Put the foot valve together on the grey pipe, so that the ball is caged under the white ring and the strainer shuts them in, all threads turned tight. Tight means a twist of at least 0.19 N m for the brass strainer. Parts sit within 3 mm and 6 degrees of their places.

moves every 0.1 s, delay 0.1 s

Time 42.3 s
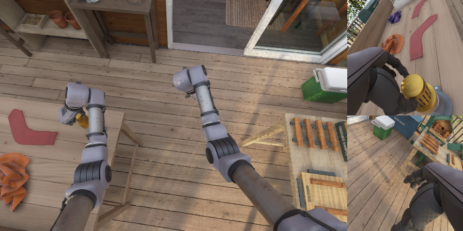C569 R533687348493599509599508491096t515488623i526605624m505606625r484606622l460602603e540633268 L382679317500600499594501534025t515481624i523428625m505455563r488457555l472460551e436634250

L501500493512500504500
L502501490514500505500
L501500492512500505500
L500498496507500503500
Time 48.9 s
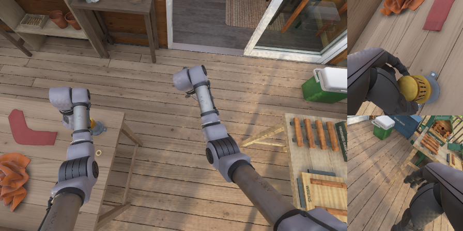C569 R533686348493599509599508491096t515488623i526605624m505606625r484606622l460602603e540633268 L382690317517595526554469578030t514485625i523424626m505457574r489460566l473462559e427629252

L497500501500541500500t501493499i499510498m500500497r500500497l500500498
L496500502500557500500t502486497i499517496
L496500503500560500500t501484497i499517496m500500497r500500497l500500497
L497500504500562500500t500482497i498519496m500500497r500500497
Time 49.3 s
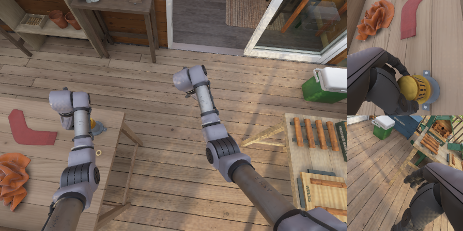C569 R533686348493599509599508491096t515488623i526605624m505606625r484606622l460602603e540633268 L381690317529595511588469536028t516485624i523425626m505457572r489460564l473462557e427633248

L498500504500561500500m500500497r500500497l500500498
L499500504501562500500t501482497m500500497r500500497l500500498
L500500504501562499500m500500497r500500497l500500498
L500500503500561499500
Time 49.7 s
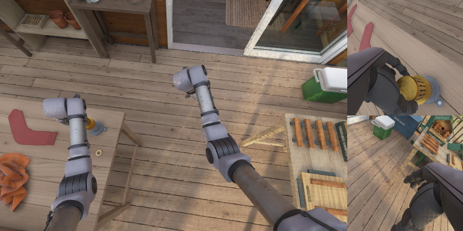C569 R533686348493599509599508491096t515488623i526605624m505606625r484606622l460602603e540633268 L381690318525595482579469446028t514484624i523426626m505457568r489460560l473462554e423638239

L501500503500562499500m500500497r500499497l500499498
L502500503500561499500
L502500502500561499500
L503500502500561500500m500499498r500499499l500499498
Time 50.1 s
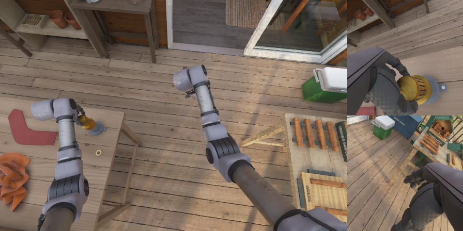C569 R533686348493599509599508491096t515488623i526605624m505606625r484606622l460602603e540633268 L381690319502595469509469405028t515485624i523426626m505457565r488459557l473462553e417635239

L503500501500562500500
L503500500500562499500
L503500499499561499500
L503499498499561500500
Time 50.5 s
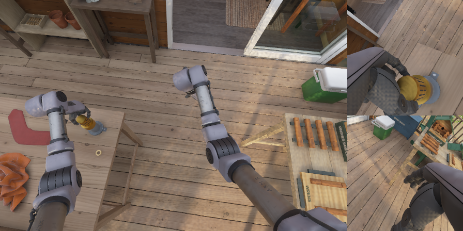C569 R533687348493599509599508491096t515488623i526605624m505606625r484606622l460602603e540633268 L382690319478595479433469432029t515485624i523426626m505456563r488458556l472461551e414628247

L502499498499562500500
L502500497500562500500
L501499497500561501500t501484497i499516496m500499499r500499499l500499500
L501499498500544501500t500493499i499508499
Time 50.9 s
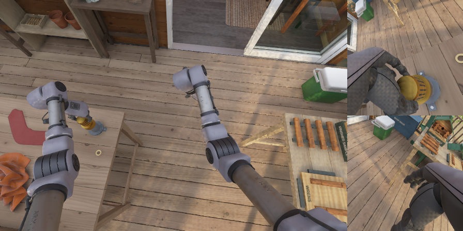C569 R533687348493599509599508491096t515488623i526605624m505606625r484606622l460602603e540633268 L383690318469595504405469509029t515484624i523426626m505455563r488458556l472461551e416619258

L500499499499520500500t500501500i500501500m500501500r500501500l500501500
L499500502499488501500i500499500m500501501r500501501l500501500
L498500504499459501500t500501500
L497500504500443501500
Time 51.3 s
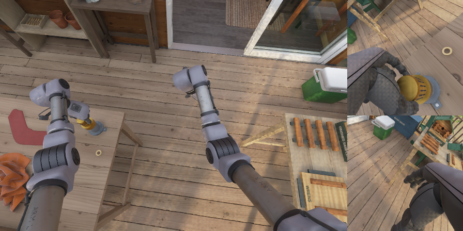C569 R533686348493599509599508491096t515488623i526605624m505606625r484606622l460602603e540633268 L383690319469595500405469500032t515486624i523423626m505456563r488458556l473461551e416619258

L496500503500440500500t500502500i500500499
L496500503501438500500t500505500i500495500m500500502r500500501l500500501
L496500502501438500500t500504500i501494500m500501506r500501505l500501504
L496500500501439500500t500502500m500500506r500501505l500501505
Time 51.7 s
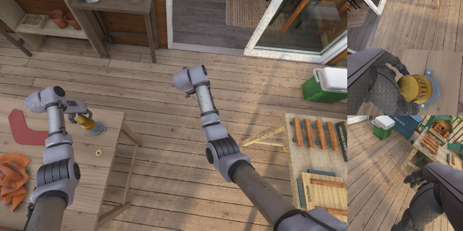C569 R532686348493599509599508491096t515488623i526605624m505606625r484606622l460602603e540632268 L381690319480595476439468428037t515490624i524419626m505456566r488458558l473461552e414628247

L496501499501438500500t500499500i500499500m500500506r500501506l500501505
L496501499500439500500m500500505r500501505l500501505
L496500499500440500500m500500504
L497500498500439500500l500500502
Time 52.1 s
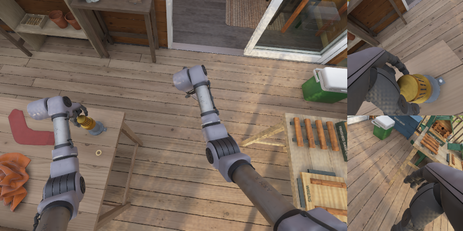C569 R533686348493599509599508491096t515488623i526605624m505606625r484606622l460602603e540632268 L381690318502595469507469405037t515489624i524418626m505457572r489460564l473463558e416634240

L497500496500439500500r500500501
L499501496500439500500
L499500496500439501500
L501500496500438501500
